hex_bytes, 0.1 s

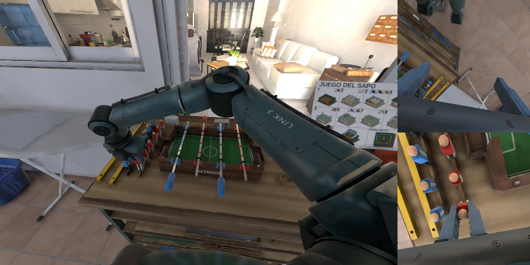R -221 397 350, 4 97 25, 99 0 -15, 16. L -303 90 47, 0 100 0, -93 0 -38, 110. Base. Head -22 38. Camera 483, 0 61 79, 100 0 0

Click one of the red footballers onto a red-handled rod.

858887730800800800FFF800800800800800800000800800800800800
